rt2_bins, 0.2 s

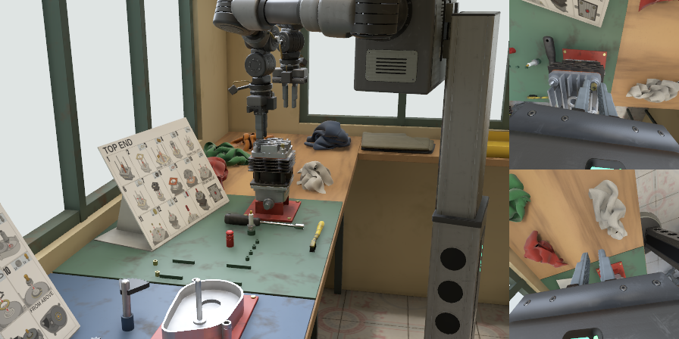R 491 -309 1082, 0 0 -100, -100 -7 0, 18. L 474 -39 1037, -1 1 -100, 5 -100 -1, 16. Base. Camera -261 1545 1435, 41 -87 -28, -90 -43 -1

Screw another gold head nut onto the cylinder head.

0 128 128 128 128 128 128 214 128 128 128 127 127 210 217 128 128 128
